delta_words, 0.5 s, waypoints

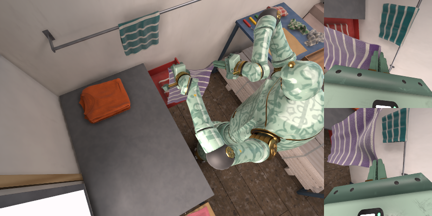R 284 691 522, -61 53 59, -38 -85 37, 3. L 65 700 497, -26 53 81, -17 -85 51, 3. Base. Camera 1996, 1 93 37, 100 -1 0

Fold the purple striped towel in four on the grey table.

R right 0 tipaway 0 close 2 L right 0 tipaway 0 close 2 B560514582
